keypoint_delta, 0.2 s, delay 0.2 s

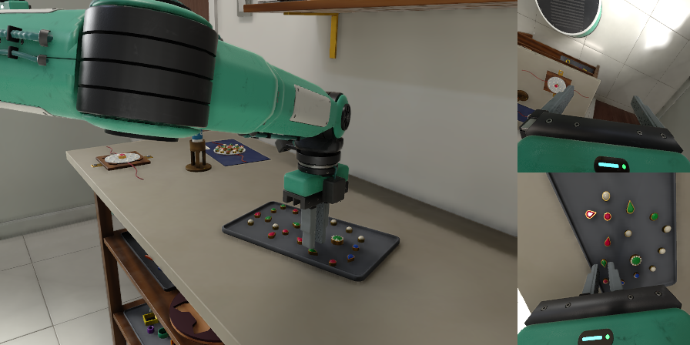R 93 338 664, -1 100 -1, 72 1 69, 17. L -663 62 1258, 0 100 0, -74 0 67, 110. Base. Camera 1174, 0 32 95, 100 0 0

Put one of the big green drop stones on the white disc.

R500516500501500499499500501 L500500500 B500500500
